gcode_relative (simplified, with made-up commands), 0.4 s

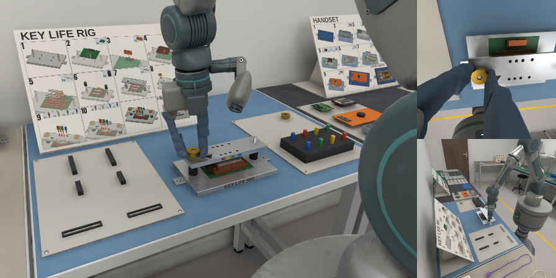R 489 140 65, 1 -9 -100, 2 -100 9, 25. Base. Camera -105 198 396, 88 -11 -45, -12 -99 2

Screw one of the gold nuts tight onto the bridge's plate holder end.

G91 G1 X-3.6 Y1.2 Z0.0 A-0.2 B0.1 C-18.4 S16.0
